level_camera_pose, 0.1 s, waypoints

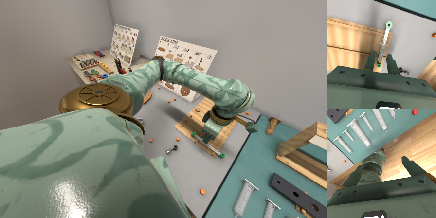R 289 202 -195, 0 100 0, 41 0 -91, 110. L 180 392 224, 0 100 0, -70 0 -71, 30. Base. Head 66 46. Camera 455, 0 72 70, 100 0 0
R572550201500600500541500409110 L545598306500600500430500429030 B500500500 E500500

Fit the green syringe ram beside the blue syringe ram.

R572551201500600500541500409110 L545599306
